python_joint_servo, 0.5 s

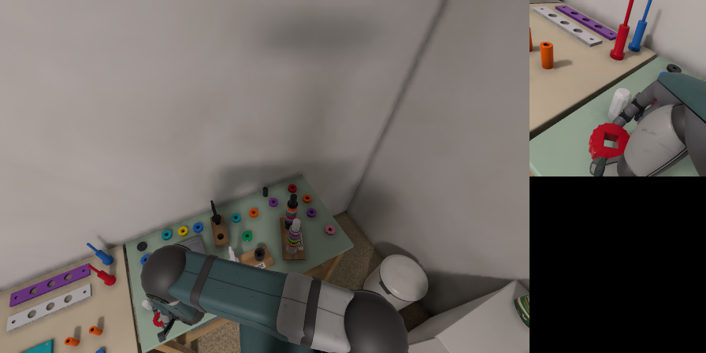R joints -67 86 93 -44 39, 237 504 60, -26 35 -90, 80 60 0, 25, tips 15 18 124, 15 74 125, 6 44 68. Torso joints 865. Base. Camera 15 165 1071, 62 -8 -78, -12 -99 0
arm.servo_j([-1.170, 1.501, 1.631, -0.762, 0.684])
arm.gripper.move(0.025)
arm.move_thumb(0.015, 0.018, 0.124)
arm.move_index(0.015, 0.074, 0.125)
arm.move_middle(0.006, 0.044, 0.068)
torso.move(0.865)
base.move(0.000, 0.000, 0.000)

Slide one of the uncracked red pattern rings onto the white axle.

arm.servo_j([-0.998, 1.277, 1.999, -0.899, 0.684])
arm.gripper.move(0.010)
arm.move_thumb(0.016, 0.028, 0.123)
arm.move_index(0.016, 0.063, 0.123)
arm.move_middle(0.006, 0.044, 0.064)
base.move(0.000, 0.000, -0.001)
